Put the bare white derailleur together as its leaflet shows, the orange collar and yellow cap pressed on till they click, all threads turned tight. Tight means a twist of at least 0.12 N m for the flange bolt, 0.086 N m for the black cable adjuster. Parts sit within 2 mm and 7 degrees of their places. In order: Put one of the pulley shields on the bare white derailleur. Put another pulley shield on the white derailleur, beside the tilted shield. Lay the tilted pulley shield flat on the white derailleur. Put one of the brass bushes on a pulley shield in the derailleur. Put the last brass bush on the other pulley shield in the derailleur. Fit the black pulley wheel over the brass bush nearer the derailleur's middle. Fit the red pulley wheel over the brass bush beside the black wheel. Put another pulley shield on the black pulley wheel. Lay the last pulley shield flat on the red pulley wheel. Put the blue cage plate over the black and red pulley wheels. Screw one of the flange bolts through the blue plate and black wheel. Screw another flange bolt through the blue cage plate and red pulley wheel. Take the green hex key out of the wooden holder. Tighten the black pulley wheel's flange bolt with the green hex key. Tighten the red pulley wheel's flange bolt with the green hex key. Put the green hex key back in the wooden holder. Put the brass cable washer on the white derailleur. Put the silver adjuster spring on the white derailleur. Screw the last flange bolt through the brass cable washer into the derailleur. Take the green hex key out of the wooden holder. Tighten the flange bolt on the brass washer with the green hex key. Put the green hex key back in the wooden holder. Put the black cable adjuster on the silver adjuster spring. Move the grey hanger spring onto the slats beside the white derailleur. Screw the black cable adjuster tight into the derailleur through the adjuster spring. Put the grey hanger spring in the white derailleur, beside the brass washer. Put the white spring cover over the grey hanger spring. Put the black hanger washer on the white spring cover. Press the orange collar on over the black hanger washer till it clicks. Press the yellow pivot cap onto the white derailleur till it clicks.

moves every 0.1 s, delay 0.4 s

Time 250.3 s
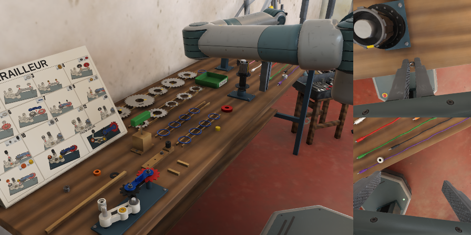C527 R652578624500600500593500537128e728548623 L581622549500600501556499583011e515561496

L455491443
L455492443e474489424
L455491444
L455491444
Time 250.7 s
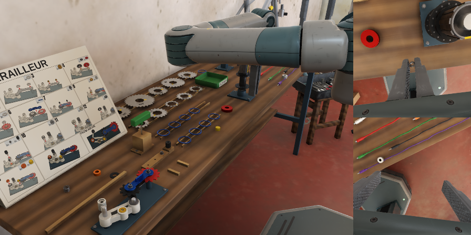C527 R652578624500600500593500537128e728548623 L569620533500600501556499583011e505559480

L455491444
L455491444
L455491444
L455492443
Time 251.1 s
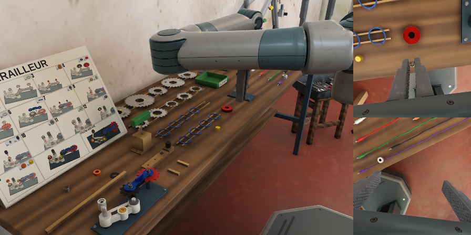C527 R652578624500600500593500537128e728547623 L552617512500600501556499583011e496555448

L455492443
L454493444
L454494444
L454495444
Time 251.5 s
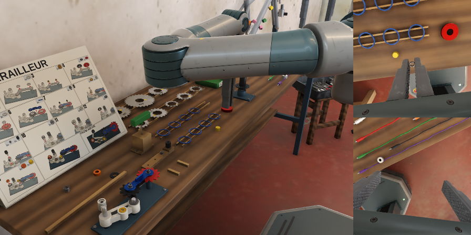C527 R652578624500600500593500537128e728547623 L539614496500600501556499583011e495553427

L455497443
L455498443
L455499443
L454499444
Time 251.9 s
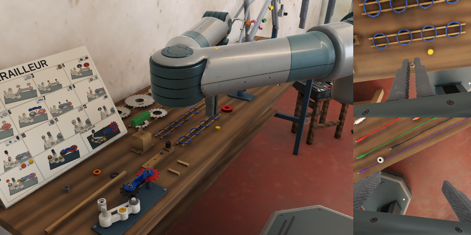C527 R652578624500600500593500537128e728548623 L523612475500600501556499583011e503551392

L455499444
L455500444
L455500444
L454500444
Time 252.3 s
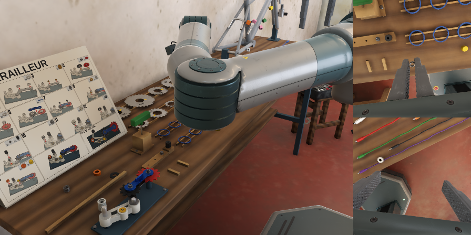C527 R652578624500600500593500537128e728547623 L508612456500600501556499583011e515550371

L454499443
L455499444
L455499444
L455499444
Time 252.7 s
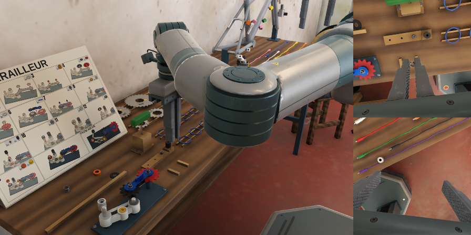C527 R652578624500600500593500537128e728547623 L495612440501600501556499583011e523549361

L455499444
L455500444
L455501446
L460507451
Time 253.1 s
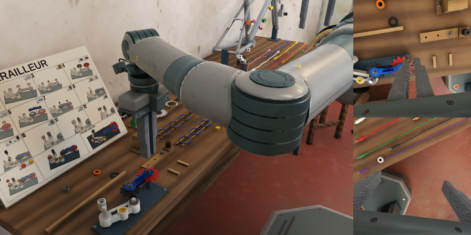C527 R652578624500600500593500537128e728547623 L480612422501600501556499583011e531547354

L466513459
L477519472
L487521484
L495518494
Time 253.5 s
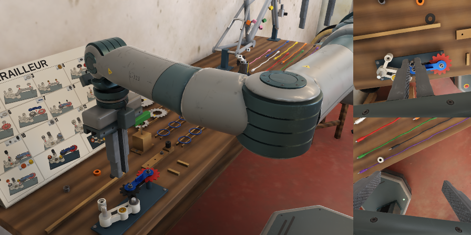C527 R652578624500600500593500537128e728547623 L466612403501600501556499583011e534547351

L499511499
hold
hold
L501500500
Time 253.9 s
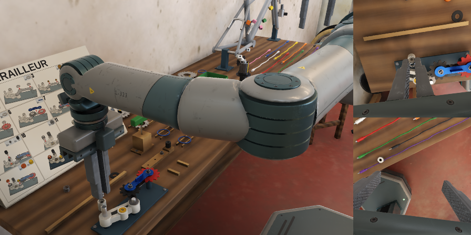C527 R651578624500600500593500537128e728547623 L458619393500600500556500583011e533548352

hold
hold
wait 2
L500500500
L500502501
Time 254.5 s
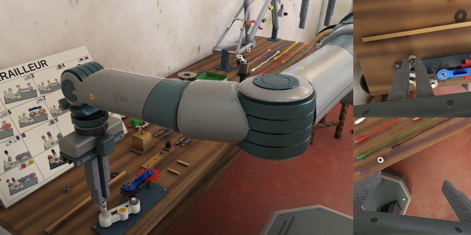C527 R652578624500600500593500537128e728547623 L458621393500600500556500583011e533548352

L501504501
L501504500
hold
L501501499
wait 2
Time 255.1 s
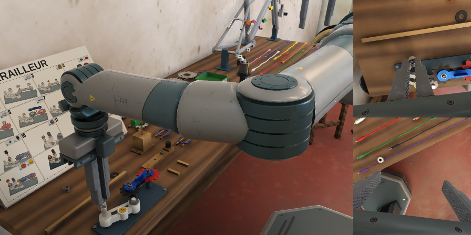C527 R651578624500600500593500537128e728547623 L458622394500600500556500583011e532548352

hold
L501499500500500500510
L501499500500500500506
L501499500
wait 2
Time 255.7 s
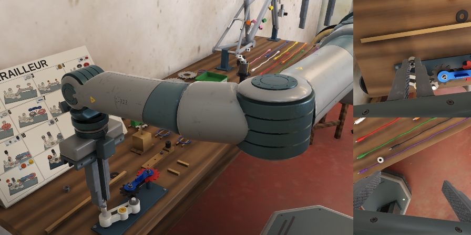C527 R652578624500600500593500537128e728547623 L458622394500600500556500583011e532548352

hold
L501497500
L501495500
L502488501
L503480504
L509475514
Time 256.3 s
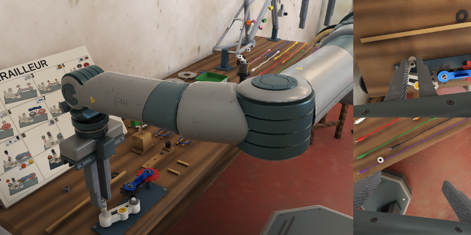C527 R652578624500600500593500537128e728547623 L458622394500600500556500583017e532548352

L517476529
L525482543500500500497
L531489554
L534495560500500499500
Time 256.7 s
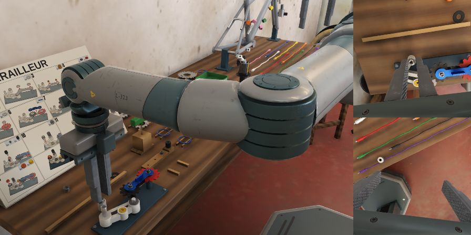C527 R651578623500600500593500537128e728547623 L459618394500600500556500583017e533548352

L536498562
L537500563
L537502562
L537506562e477506524
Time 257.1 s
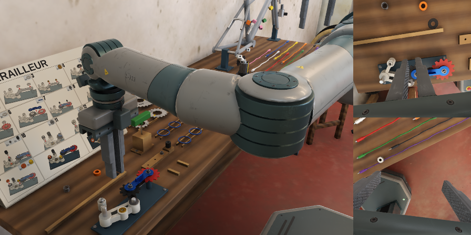C527 R652578624500600500593500537128e728547623 L467613411499600500556501583014e531548354

L536509561
L533513556
L528517548
L521520535
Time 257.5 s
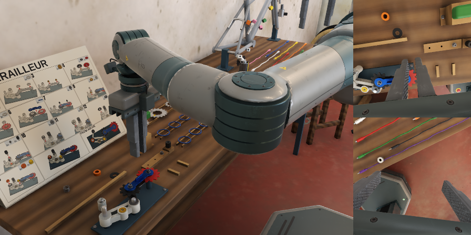C527 R652578624500600500593500537128e728547623 L477613429499600499556501583014e526550358

L513520520
L507516509
hold
hold
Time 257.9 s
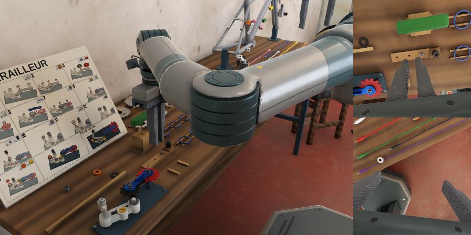C527 R652578624500600500593500537128e728547623 L488619449500600499556501583014e517554369

hold
hold
L500506500
L500512500
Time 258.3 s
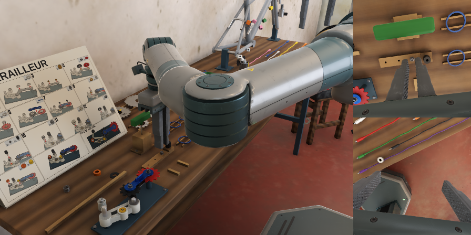C527 R652578624500600500593500537128e728547623 L489623452500600500556500583014e516555371

L500515500
L500513499
L501510499
L501507499
hold
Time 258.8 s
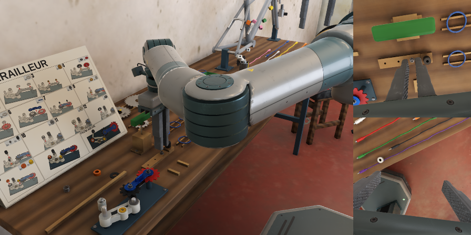C527 R652578624500600500593500537128e728547623 L489625452500600500556500583014e516556371

hold
hold
L501499499500500500486
hold
